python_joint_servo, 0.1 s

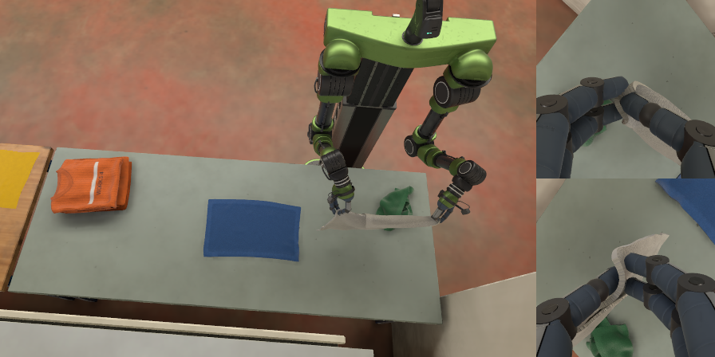R joints -5 -5 143 26 -86 140, 467 -141 1163, 38 0 -93, -59 -77 -24, 0, tips 0 -10 146, 12 7 148, -12 5 148. L joints 20 -3 141 45 -97 124, 465 263 1162, 37 1 -93, 57 -79 23, 0, tips 0 4 140, 12 -6 144, -12 -6 144. Torso joints 758. Base. Camera 986 -404 2599, -40 -2 -91, -9 100 2
right.servo_j([-0.092, -0.090, 2.503, 0.450, -1.509, 2.435])
right.gripper.move(0.000)
right.move_thumb(0.000, -0.010, 0.146)
right.move_index(0.012, 0.007, 0.148)
right.move_middle(-0.012, 0.005, 0.148)
left.servo_j([0.355, -0.046, 2.460, 0.781, -1.699, 2.169])
left.gripper.move(0.000)
left.move_thumb(0.000, 0.004, 0.140)
left.move_index(0.012, -0.006, 0.144)
left.move_middle(-0.012, -0.006, 0.144)
torso.move(0.758)
base.move(0.000, 0.000, 0.000)

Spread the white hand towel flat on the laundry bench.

right.servo_j([-0.089, -0.093, 2.504, 0.453, -1.508, 2.432])
right.move_thumb(0.000, 0.021, 0.129)
right.move_index(0.012, -0.016, 0.135)
right.move_middle(-0.012, -0.018, 0.136)
left.servo_j([0.351, -0.045, 2.460, 0.778, -1.698, 2.172])
left.move_thumb(0.000, -0.010, 0.132)
left.move_index(0.012, 0.008, 0.137)
left.move_middle(-0.012, 0.007, 0.138)
